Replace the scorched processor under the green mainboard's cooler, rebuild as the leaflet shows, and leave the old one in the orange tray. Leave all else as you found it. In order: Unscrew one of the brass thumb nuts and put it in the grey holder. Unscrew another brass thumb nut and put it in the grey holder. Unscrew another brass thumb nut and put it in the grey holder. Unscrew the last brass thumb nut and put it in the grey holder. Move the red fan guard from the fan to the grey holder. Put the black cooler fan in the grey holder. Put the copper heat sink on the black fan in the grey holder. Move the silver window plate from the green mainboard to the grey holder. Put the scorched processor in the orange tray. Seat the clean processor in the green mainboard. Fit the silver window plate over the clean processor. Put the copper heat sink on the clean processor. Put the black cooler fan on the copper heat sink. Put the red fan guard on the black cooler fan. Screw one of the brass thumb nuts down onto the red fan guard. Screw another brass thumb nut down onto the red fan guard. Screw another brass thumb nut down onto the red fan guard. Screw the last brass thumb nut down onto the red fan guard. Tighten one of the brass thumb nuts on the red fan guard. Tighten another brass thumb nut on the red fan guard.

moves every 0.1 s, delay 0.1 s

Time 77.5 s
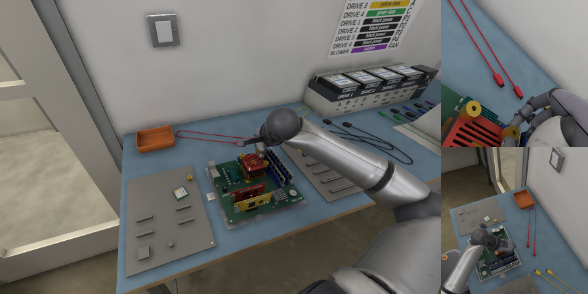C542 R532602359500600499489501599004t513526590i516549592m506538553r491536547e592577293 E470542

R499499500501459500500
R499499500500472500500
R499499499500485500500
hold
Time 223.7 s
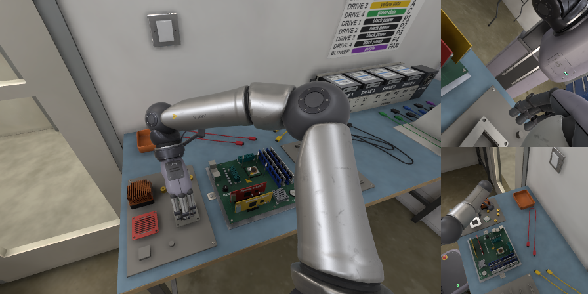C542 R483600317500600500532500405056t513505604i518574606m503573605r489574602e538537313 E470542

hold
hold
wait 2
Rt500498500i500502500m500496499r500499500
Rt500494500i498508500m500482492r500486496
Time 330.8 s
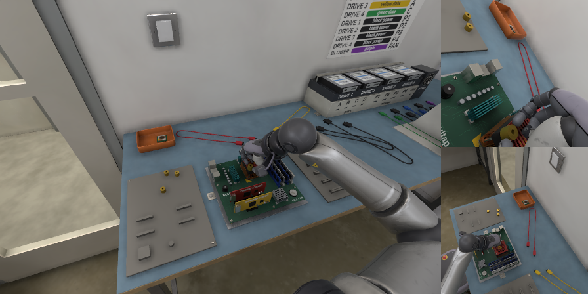C542 R524602344500600501443499582011t514523591i514556591m505537562r492534555e595587286 E470542

hold
hold
R500500499t501505500i501495500
hold
Rt500504500i500495500
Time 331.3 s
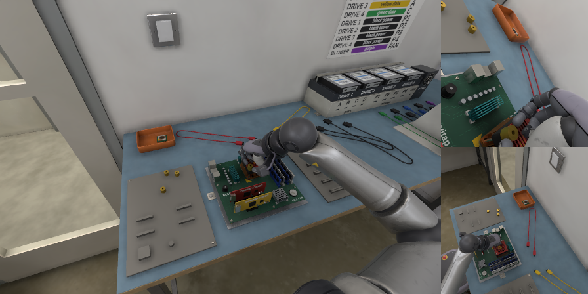C542 R524602344500600500442500581010t514523591i515555592m505537562r492534555e595587286 E470542

R499500499500501499500t500498500i501495500
Ri500499500
R499500500500502500500t500502498i500497498
R500500499500509500500t501506497i501494496m500500497r500500498
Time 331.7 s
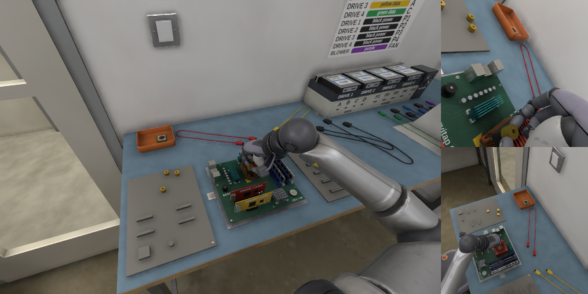C542 R524602344500600500442500582006t515524591i515550592m505537562r492534555e595587286 E470542

R500500499500518500500t500505498i501496498
R500499499500530500500t500503499r500500497
R500499499500541500500m500500497
R499499498500553500500t501503499i501496499r500500498
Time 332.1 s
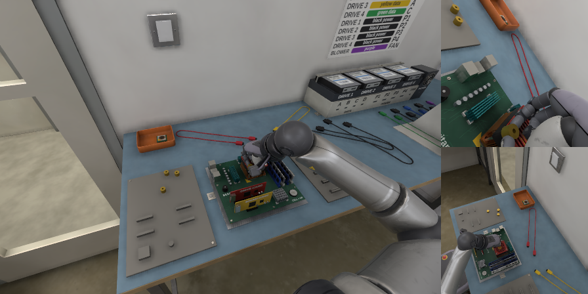C542 R524602344500600500459500591004t514526590i516550591m506537559r492534553e595585287 E470542

R499500498500561500500t501505498i500495498m500500497r500500498
R499499498501566500500i500494498m500500497r500500498
R499499498501567500500t502506498i501493497r500500498
R499499498501568499500t502507497m500500498r500500498
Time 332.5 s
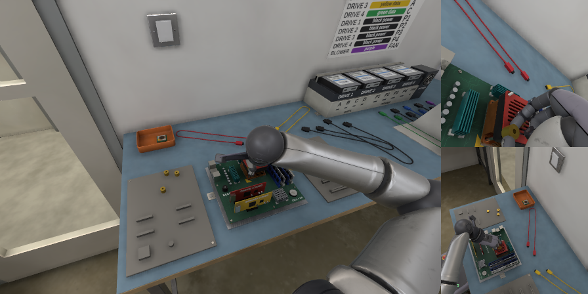C542 R525602343500600499528501596004t514527590i515549591m506537556r492534551e590568296 E470542

R498500498500568499500t502508497i502492496m500501498e449443525
R498500498500568499500r500501498e446442516
R498500498500568500500t501510496i501491495e445443507
R498500499501568500500e445449500
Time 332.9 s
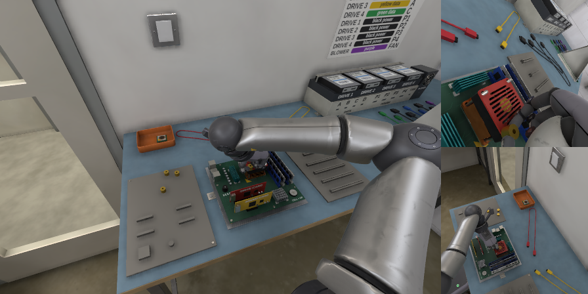C542 R525602343500600499590500544004t514527590i516549591m506538553r492534548e572547306 E470542

R498499499501568500500e451464500
R498499499501568500500t502510496i502491496r499501500e460479501
R498499500501567500500
R498499500501567500500
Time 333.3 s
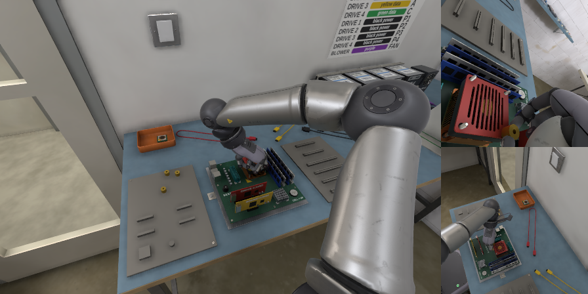C542 R525602342500600500593499463004t514527590i515549591m506538553r492535547e555533306 E470542

R498500501501567500500
R499500501500567501500
R499500501500567501500
R500500501500567501500e539517495
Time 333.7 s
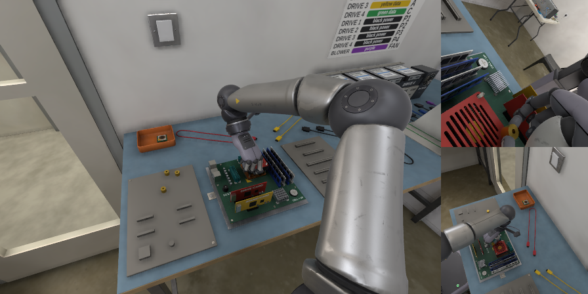C542 R524602342501600500535500406004t514527590i517549592m506538553r491536547e554535308 E470542

R500500501501567500500e555528491
R501500501500568500500e566542486
R501500501500567501500e568553479
R501500501500560501500e560560477
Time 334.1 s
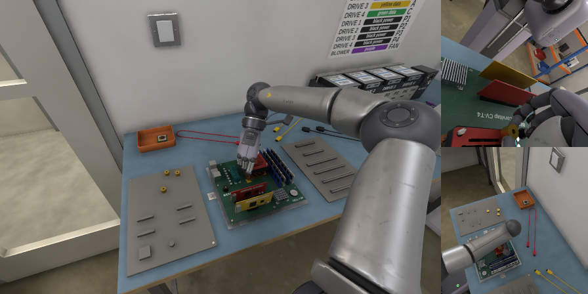C542 R523602343501600500455501411004t514527590i517549592m506538553r491536547e570543305 E470542

R500500500501551501500e548561477
R500500500501539501500
R500500500501527501500e521540486
R500500499501515501500
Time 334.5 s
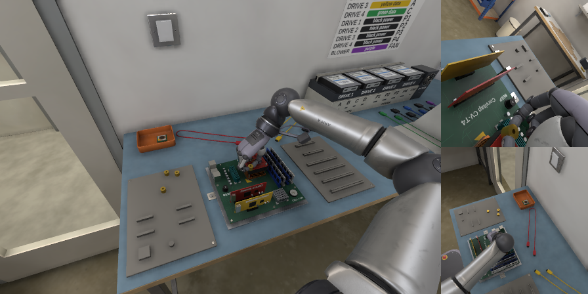C542 R523602344501600499409500457004t514527590i517549592m506538553r491536547e587562298 E470542

hold
hold
hold
R500499499t503507497i501492496
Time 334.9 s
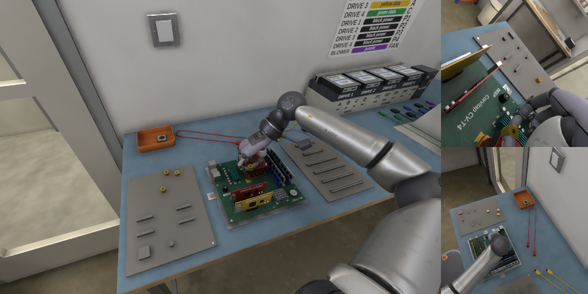C542 R523602344500600499405500470004t514527590i517549592m506538553r491536547e590568296 E470542

R500498499501498500500t501502499i500497499
R500498499501491500500t500499500i500501500
R500498498501481500500t500498500i500502500e490487510
R499499498501469500500t500496500i500503499
R499500498500458500500t500495501i500504499
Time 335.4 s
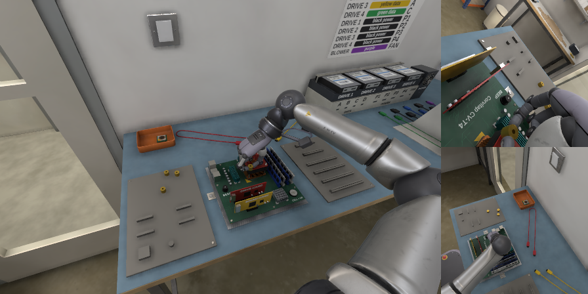C542 R523602344500600500408500461006t514526590i517551592m506538553r491536547e588566298 E470542

R499500499500447500500t500498500
R498499499500439500500i499503500m500499503r500499502
R498499498500434500500i498502500m500500505r500499504
R499499498500433500500m500500505r500499505
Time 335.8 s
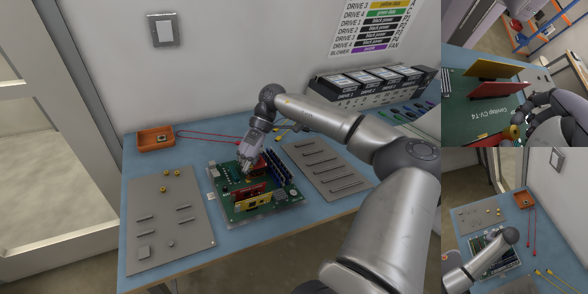C542 R524602343500600500446500416011t514522590i517555591m506538554r491535548e577556306 E470542

R500499498500433500500m500500505r500499505
R500499498500433500500m500499504r500499504e467476507
R500499498500432499500m500499503e468464498
R501498498500432499500e474461491
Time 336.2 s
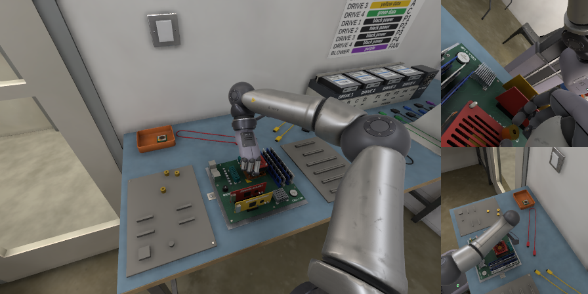C542 R524602343500600500526500403011t514523590i515556591m506537560r491534554e564549312 E470542

R502498498500433500500m500500501
R502499499500433500500
R502499499500433500500
R500499500500432500500
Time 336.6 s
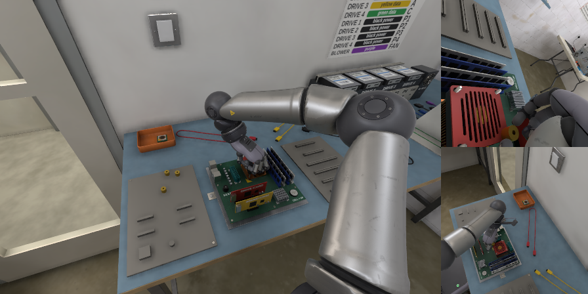C542 R525602343500600500589500454011t514523590i515556591m506536562r491533555e559539309 E470542

R500499499500433500500
R500499500500433500500
R500499500500433500500
R499499501500432499500e554541480
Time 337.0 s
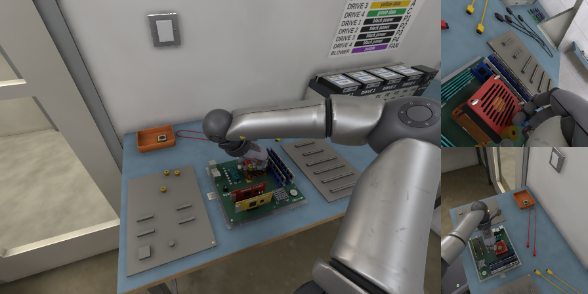C542 R525602343499600500594501535011t514523590i515556591m506537562r491533555e569539304 E470542

R498500500500432499500e557574482
R498500501501433500500
R499500501501433500500e539601475
R500499501501434500500e524583471
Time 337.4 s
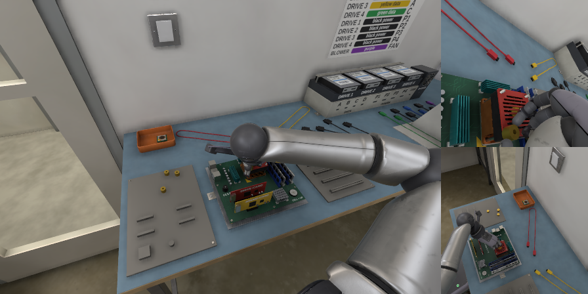C542 R524602343500600499536501593011t514523590i515556591m506537562r491533555e588561297 E470542

R501500501501441499500
R502499501501450499500e510531478
R500499501501462500500
R499500500501473500500
